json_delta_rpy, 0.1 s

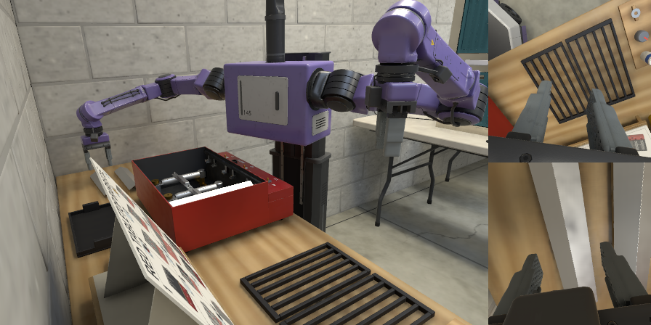R 411 -603 86, 1 0 -100, -97 26 -1, 66. L 340 460 316, 0 0 -100, 82 57 0, 40. Base. Camera 975 642 505, -72 -62 -33, -64 77 -4

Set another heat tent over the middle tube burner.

{"right": {"position": {"x": 0.3, "y": 1.2, "z": -15.1}}}
